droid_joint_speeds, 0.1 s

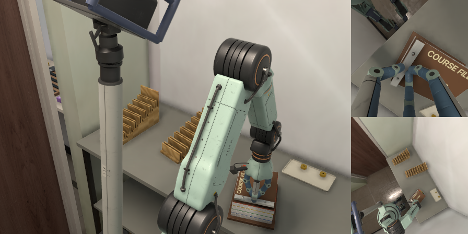R joints 0 17 127 -3 33 -18, 353 -8 105, -6 -3 -100, 94 34 -7, 6, tips 0 -20 146, 6 2 145, -5 2 145. Torso joints 300. Base. Camera -500 -321 949, 68 51 -53, 61 -79 0

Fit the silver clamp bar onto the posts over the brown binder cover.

[0.00, 0.05, 0.01, 0.00, -0.05, 0.00, 0.99, 0.000, 0.000, 0.000, 0.000, 0.000, 0.000, 0.000, 0.000, 0.000, 0.000, 0.000, 0.000, 0.00]
